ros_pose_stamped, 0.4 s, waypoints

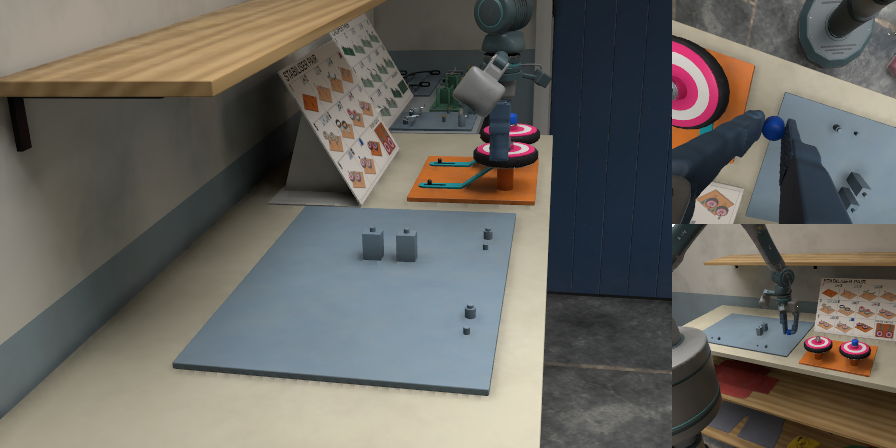R 362 -396 123, 2 1 -100, 35 94 2, 25. Base. Camera 818 1022 536, -10 -93 -34, -99 13 -5
pose: {position: {x: 0.3625, y: -0.3963, z: 0.1233}, orientation: {x: 0.177, y: 0.984, z: 0.007, w: 0.007}}
gripper: {position: 0.0254}
base: {forward: 0.0000, left: 0.0000, turn_left: 0.000}

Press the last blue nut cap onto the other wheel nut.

pose: {position: {x: 0.3238, y: -0.4879, z: 0.1378}, orientation: {x: 0.177, y: 0.984, z: 0.003, w: 0.007}}
gripper: {position: 0.0000}
base: {forward: 0.0001, left: 0.0002, turn_left: 0.000}
